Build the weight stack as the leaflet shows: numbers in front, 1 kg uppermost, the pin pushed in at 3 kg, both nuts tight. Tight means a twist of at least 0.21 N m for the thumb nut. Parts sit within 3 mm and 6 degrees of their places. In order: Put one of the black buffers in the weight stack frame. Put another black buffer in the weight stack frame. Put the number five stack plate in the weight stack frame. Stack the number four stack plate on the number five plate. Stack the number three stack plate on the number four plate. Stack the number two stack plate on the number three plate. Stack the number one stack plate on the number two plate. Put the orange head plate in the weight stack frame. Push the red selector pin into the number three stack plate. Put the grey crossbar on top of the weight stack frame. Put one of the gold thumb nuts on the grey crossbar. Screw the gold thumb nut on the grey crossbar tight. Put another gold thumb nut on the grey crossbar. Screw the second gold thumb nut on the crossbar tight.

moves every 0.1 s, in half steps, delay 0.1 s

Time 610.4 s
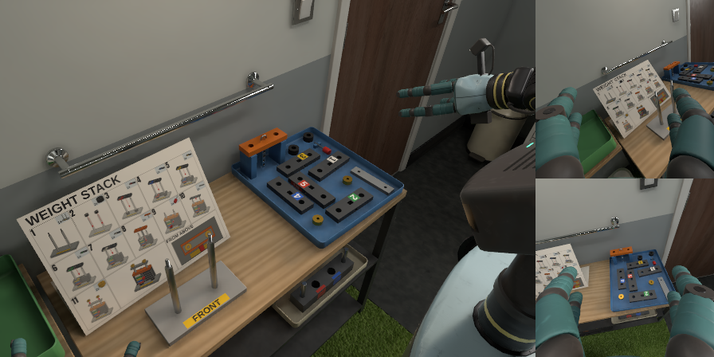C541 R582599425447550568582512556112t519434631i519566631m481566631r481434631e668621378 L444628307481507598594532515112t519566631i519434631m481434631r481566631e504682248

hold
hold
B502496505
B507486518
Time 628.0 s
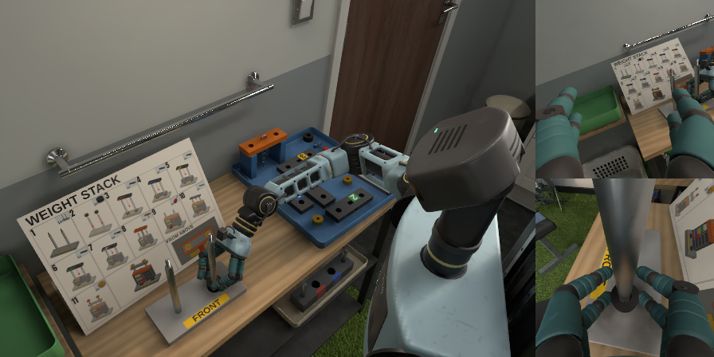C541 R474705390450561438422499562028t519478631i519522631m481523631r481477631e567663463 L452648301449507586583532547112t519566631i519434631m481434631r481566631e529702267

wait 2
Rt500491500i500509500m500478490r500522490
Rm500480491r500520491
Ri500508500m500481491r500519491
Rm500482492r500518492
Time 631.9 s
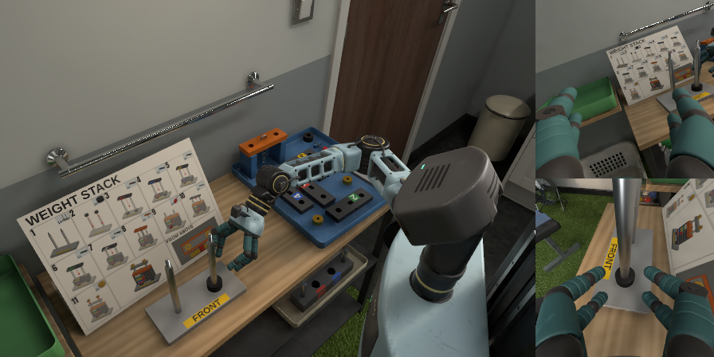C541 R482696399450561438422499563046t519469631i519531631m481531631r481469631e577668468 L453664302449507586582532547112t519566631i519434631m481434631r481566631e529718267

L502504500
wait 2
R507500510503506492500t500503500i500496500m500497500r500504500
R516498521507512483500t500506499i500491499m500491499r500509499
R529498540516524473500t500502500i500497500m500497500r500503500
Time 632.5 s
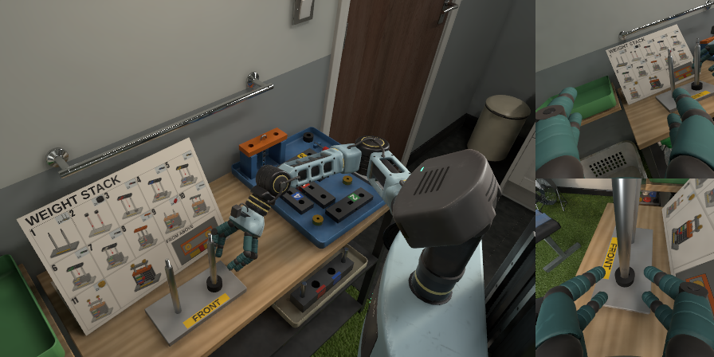C541 R482696400450561439422500563045t519470631i519530631m481531631r481470631e577668468 L453665302449507586582532547112t519566631i519434631m481434631r481566631e529719267

R538498553522534464500t500498500i500502500m500502500r500498500
R547498565527544458500
R549498573531550456500t500498500
R552500577535556457500
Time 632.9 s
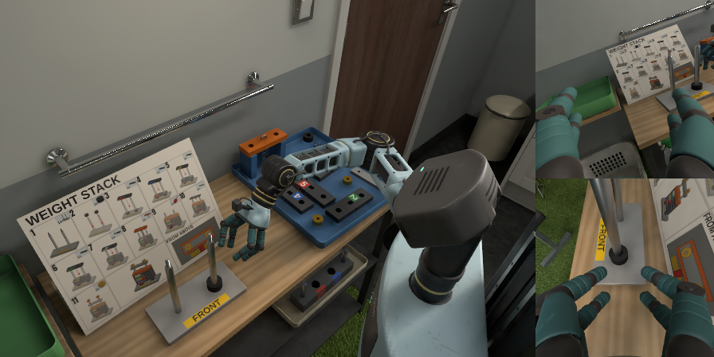C541 R487697408454576455435506576042t519471631i519528631m481529631r481472631e580664469 L453665302449507586582532547112t519566631i519434631m481434631r481566631e529719267

R554500580535558461500
R558500588536562467500
R563500596534564472500
R566502604529566478500
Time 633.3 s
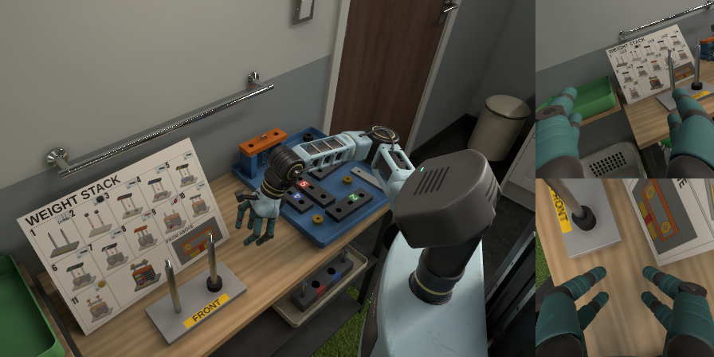C541 R496697423463592485465501593044t519470631i519529631m481530631r481471631e581660469 L452665302449507586583532547112t519566631i519434631m481434631r481566631e529719267

R568502611523564482500
R569502617515560489500
R569502619510556493500
R569502619506552498500
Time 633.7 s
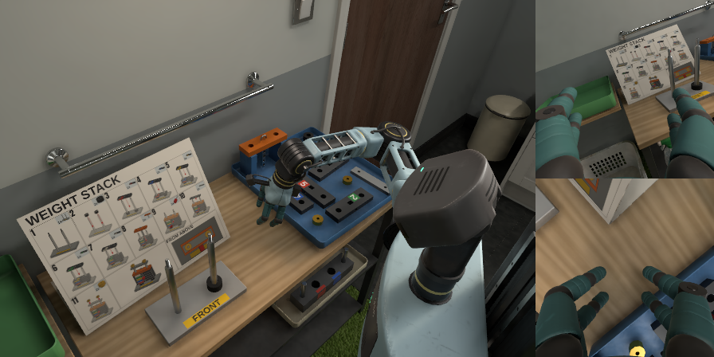C541 R507698442472596510501490599044t519470631i519529631m481530631r481471631e590658470 L453665302449507586583532547112t519566631i519434631m481434631r481566631e529719267

R569502619504552502500
R569502619502550504500
R569502619502550504500
R567502622504550504500
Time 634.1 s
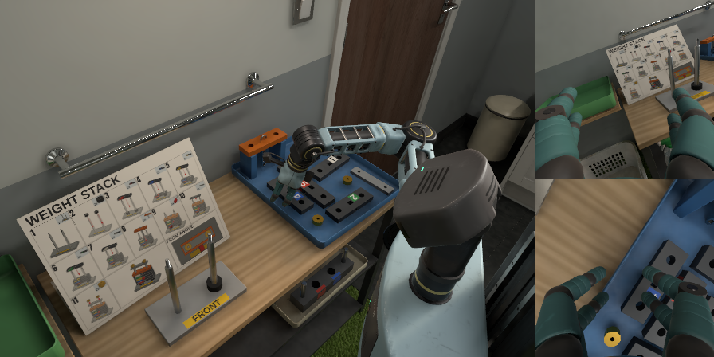C541 R519698463476595520531488594044t519470631i519529631m481530631r481471631e606656467 L453665302449507586583532547112t519566631i519434631m481434631r481566631e529719267

R563502622508550505500e555494480
R559502624515550509500e545500481
R555502624519552513500
R549502625525552516500
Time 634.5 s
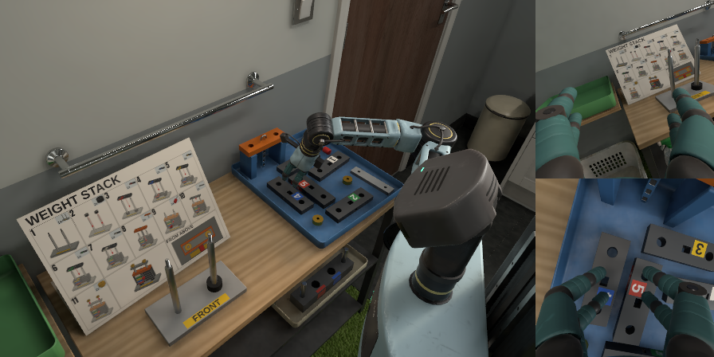C541 R529699484480594529557487581044t519470631i519529631m481530631r481471631e616654463 L453665302449507586583532547112t519566631i519434631m481434631r481566631e529719267

R545502625529552520500
R541502627534550524500
R539504628534550526500
R537504630536548530500
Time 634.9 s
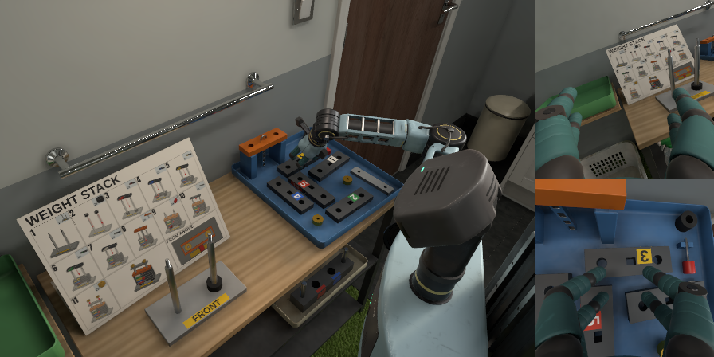C541 R537699506483586548580484557044t519470631i519529631m481530631r481471631e621653461 L453665302449507586583532547112t519566631i519434631m481434631r481566631e529719267

R537504626536544532500
R534502618534540532500
R531502602532534530500
R522500579526524524500e494510504
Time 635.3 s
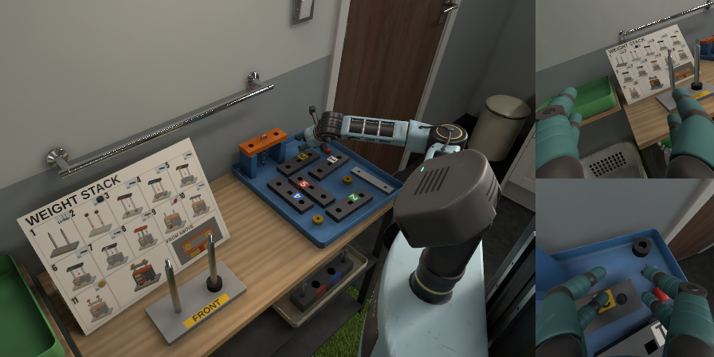C541 R543700528485572568595491531044t519470631i519529631m481530631r481471631e622653461 L453665302449507586583532547112t519566631i519434631m481434631r481566631e529719267

R514500553519516519500
R506498528
hold
hold
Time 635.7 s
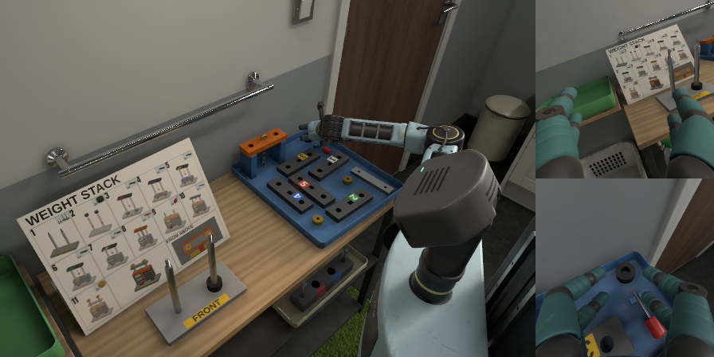C541 R547700540486561578598500518044t519470631i519529631m481530631r481471631e621654461 L453665302449507586583532547112t519566631i519434631m481434631r481566631e529719267

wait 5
R500498498
hold
hold
hold
R499506510502502500500
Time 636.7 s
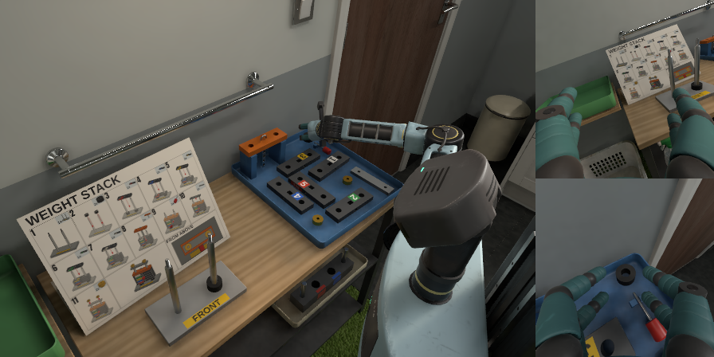C541 R546700540485561578598500518044t519470631i519529631m481530631r481471631e621654461 L453665302449507586582532547112t519566631i519434631m481434631r481566631e529719267

R498514522
R494524534
R493528541
R495528540
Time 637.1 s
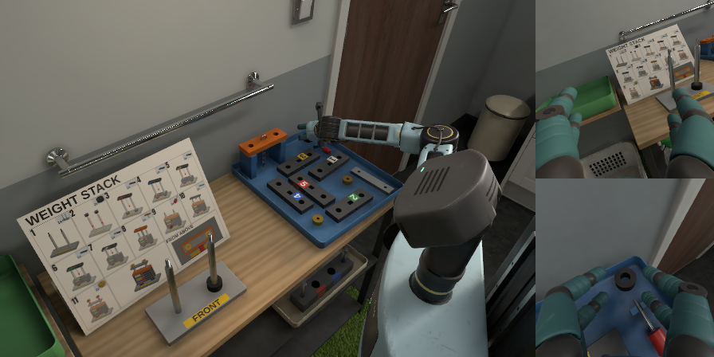C541 R546703545486560579598500517044t519470631i519529631m481530631r481471631e618655462 L453665302449507586583532547112t519566631i519434631m481434631r481566631e529719267

R495526536
R496522528
R497516520
R499508512
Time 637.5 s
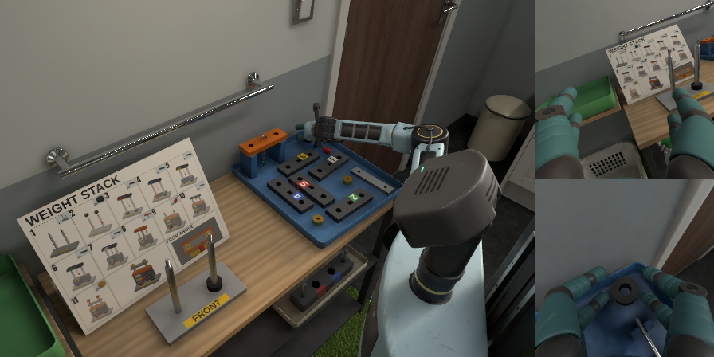C541 R544708551486560579598500517044t519470631i519529631m481530631r481471631e613656465 L453665302449507586582532547112t519566631i519434631m481434631r481566631e529719267

hold
R500498500
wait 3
Rt500505500i500496500m500496500r500504500
hold
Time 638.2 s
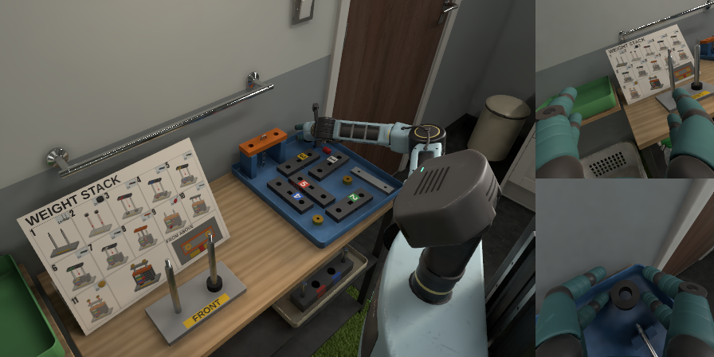C541 R544708552486560579598500518044t519470631i519529631m481530631r481471631e612657465 L453665302449507586582532547112t519566631i519434631m481434631r481566631e529719267

Rt500505500i500496500m500496500r500504500
Rt500505500i500496500m500496500r500504500
Ri500496500m500496500r500504500
Rt500501500i500499500m500499500r500501500
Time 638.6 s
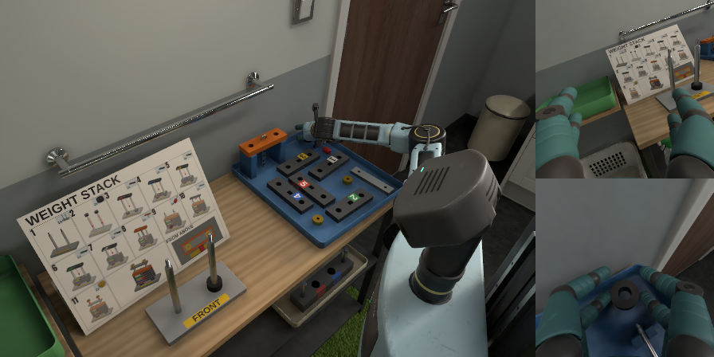C541 R544708552486560579598500518033t519476631i519525631m481526631r481474631e612657465 L453665302449507586582532547112t519566631i519434631m481434631r481566631e529719267

Rt500503499i500494499m500493499r500507499
Rt500508497i500487496m500486496r500515496
R502496498t500511496i500483494m500481494r500519494
R502482498t500507498i500489496m500484495r500516495
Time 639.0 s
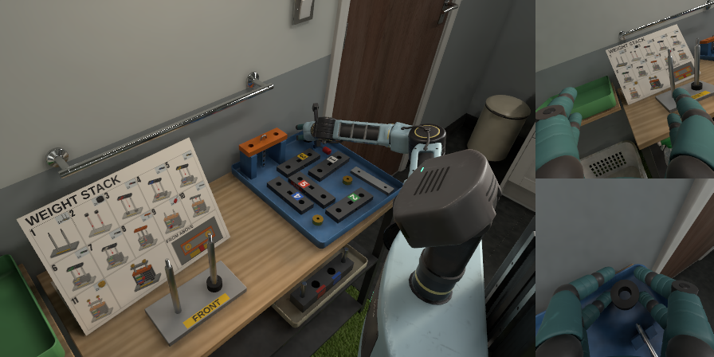C541 R544708552486560579598500518017t519483629i519516629m481525631r481476631e612657465 L453665302449507586582532547112t519566631i519434631m481434631r481566631e529719267

R502462498t500493502i500509503m500497500r500502500
R502438498t500491504
R502422498m500496500
R502426498t500497501m500494500r500504500
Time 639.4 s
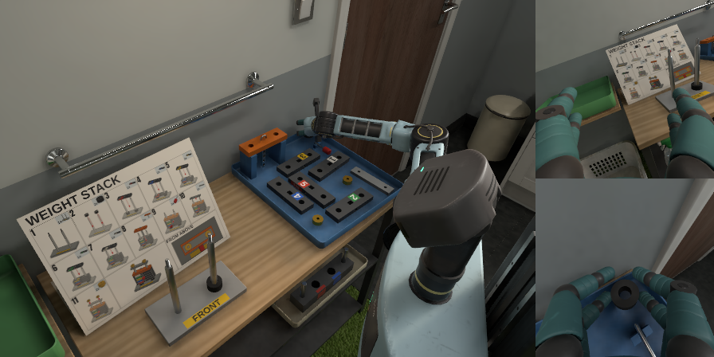C541 R544702552486560579598500518023t519480631i519519630m481525631r481475631e613656465 L453665302449507586582532547112t519566631i519434631m481434631r481566631e529719267

R500440498t500499500
R500464500m500494499r500505499
R500482500m500494499r500506499
Rm500493499r500507499
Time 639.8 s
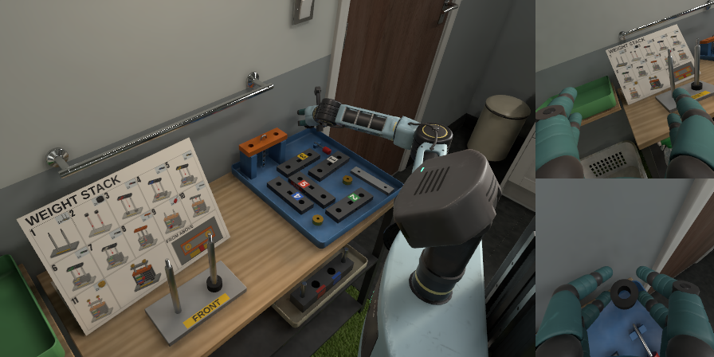C541 R544693552486560579598500518028t519478631i519522631m481524632r481475632e614655464 L453665302449507586582532547112t519566631i519434631m481434631r481566631e529719267

Rr500507498
Rm500492498r500508498
hold
R502498496r500509498
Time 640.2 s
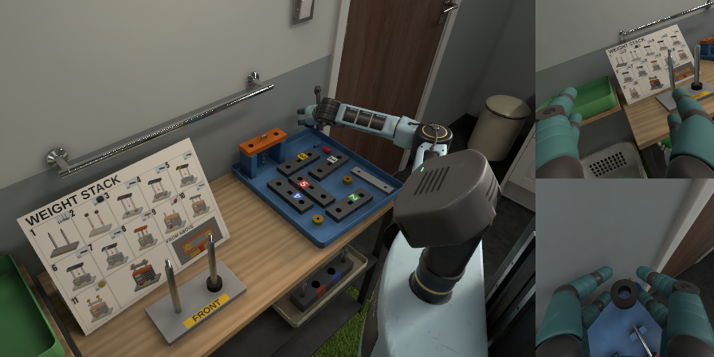C541 R544692552486560579598500518028t519478631i519522631m481524632r481476632e614655464 L453665302449507586582532547112t519566631i519434631m481434631r481566631e529719267

R497492482500498500500m500491497
R492484467498496500500r500509497
R483472437496490498500r500510497
R476462413494486496500m500490497
R468454392492482495500r500511497e525498488
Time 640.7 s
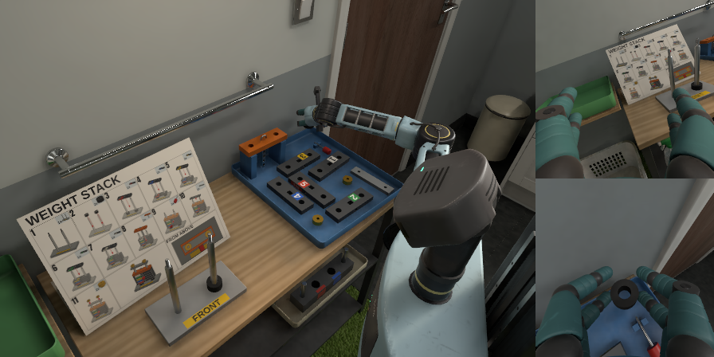C541 R543691547484561578598500520028t519478631i519522631m481524632r481476632e616654463 L453665302449507586582532547112t519566631i519434631m481434631r481566631e529719267

R464450382490480495500m500489497e523500488
R461448376490478495500e517500491
R461448374492478495500m500488496r500512497e510500495
R461448374492478497500e504500498
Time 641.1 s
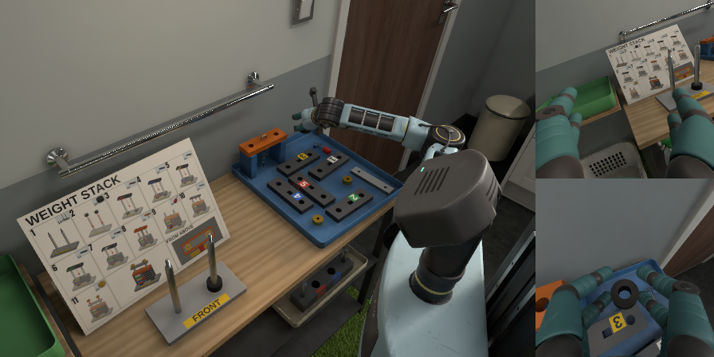C541 R537683528478565573595498531028t519478631i519522631m481524632r481476631e620654461 L453665302449507586582532547112t519566631i519434631m481434631r481566631e529719267

R463448376492478497500r500512496e494502502
R463448376492478497500m500487496r500513496
R461448376492478497500
R457448377494476496500r500513496
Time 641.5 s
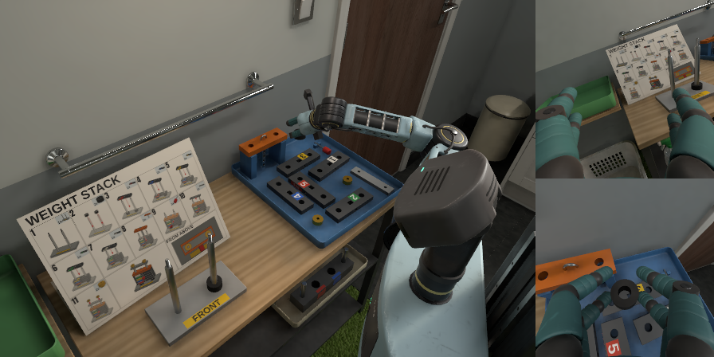C541 R530674507470568567590498543028t519478631i519522631m481524631r481476631e620654461 L453665302449507586582532547112t519566631i519434631m481434631r481566631e529719267

R453448379494476498500m500486496
R449446379494474498500r500514496
R445446382494474498500
R442444384494474498500m500485496
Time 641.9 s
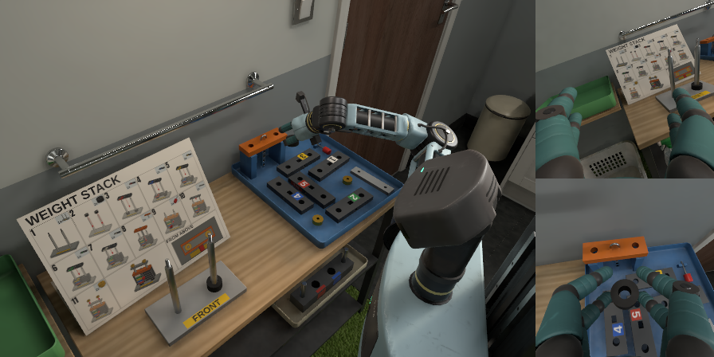C541 R522666486463571560584498555028t519478631i519522631m481524631r481476631e614654464 L453665302449507586582532547112t519566631i519434631m481434631r481566631e529719267

R438446386496474500500r500515496
R436444388496474500500m500484495e389484518
R434444388498474500500
R434444388498474502500
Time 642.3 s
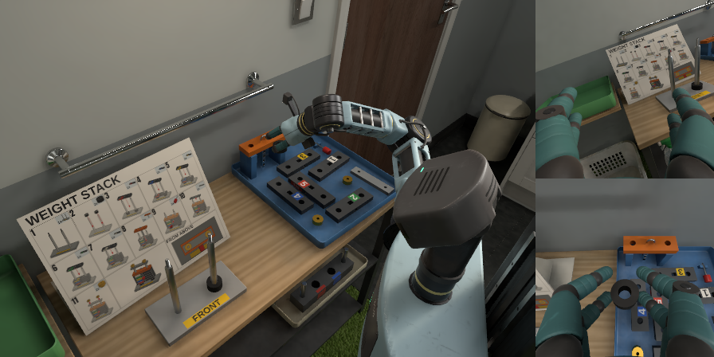C541 R512657467455572552575499567028t519478631i519522631m481524631r481477631e597653469 L453665302449507585582532547112t519566631i519434631m481434631r481566631e529719267

R434446388498474502500m500483495r500516495
R436448388498474504500e397458483
R436452386498474504500e410442474
R438460384500474506500m500482494r500517495e428436471
